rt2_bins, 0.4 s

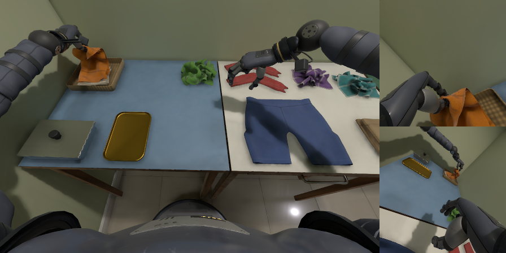R 559 -191 123, 4 13 -99, 26 96 14, 60, tips 15 9 124, 24 84 125, 7 84 126, -10 40 66, -21 39 59. L 782 459 136, 50 8 -86, -85 -13 -51, 0, tips 13 -35 125, 21 -48 125, 8 -50 126, -10 -43 56, -22 -42 51. Base. Head 0 57. Camera 120 0 515, 54 0 -84, 0 -100 0

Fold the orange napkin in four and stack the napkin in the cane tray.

0 128 128 128 128 128 128 96 128 128 128 128 128 128 128 128 128 128 128 128 128 128 128 144 130 102 129 113 123 255 128 128 128 128 128 128 128 128 128 128 128 128 128 128 128 128 128 128 128 128
